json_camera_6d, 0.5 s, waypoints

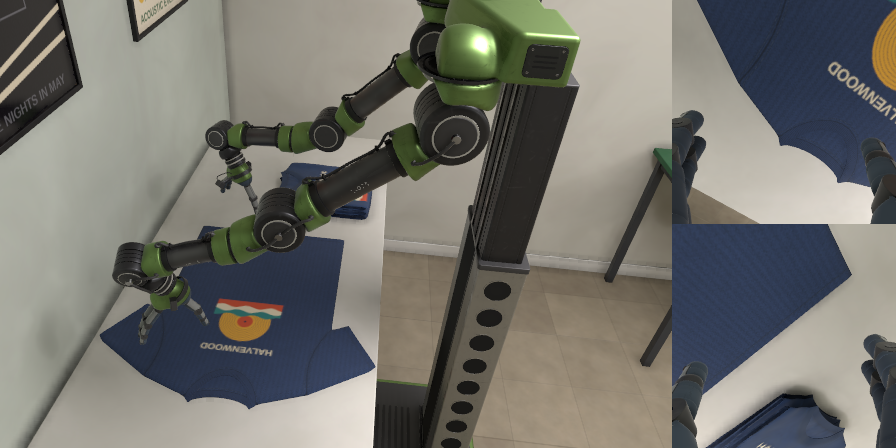R -308 -82 1776, -9 66 75, -76 -53 38, 126, tips 0 -75 146, 12 74 147, -12 74 147. L -392 252 1326, -11 79 60, 91 -17 38, 126, tips 0 75 145, 12 -74 147, -12 -74 147. Base. Camera 1175, 5 -80 -59
{"right": {"position": [-0.308, -0.082, 1.776], "rotation": [-0.643, 0.538, -0.545, -0.761, -0.528, 0.377], "gripper": 0.126, "thumb": [0.000, -0.075, 0.146], "index": [0.012, 0.074, 0.147], "middle": [-0.012, 0.074, 0.147]}, "left": {"position": [-0.392, 0.252, 1.326], "rotation": [-0.404, -0.585, 0.703, 0.908, -0.167, 0.383], "gripper": 0.126, "thumb": [0.000, 0.075, 0.145], "index": [0.012, -0.074, 0.147], "middle": [-0.012, -0.074, 0.147]}, "base": [0.000, 0.000, 0.000]}

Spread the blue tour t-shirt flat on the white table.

{"right": {"position": [-0.311, -0.110, 1.799], "rotation": [-0.785, 0.446, -0.431, -0.612, -0.667, 0.425], "gripper": 0.126, "thumb": [0.000, -0.075, 0.146], "index": [0.012, 0.074, 0.147], "middle": [-0.012, 0.074, 0.147]}, "left": {"position": [-0.393, 0.270, 1.322], "rotation": [-0.557, -0.555, 0.617, 0.820, -0.251, 0.514], "gripper": 0.126, "thumb": [0.000, 0.075, 0.145], "index": [0.012, -0.074, 0.147], "middle": [-0.012, -0.074, 0.147]}, "base": [0.000, 0.000, 0.000]}
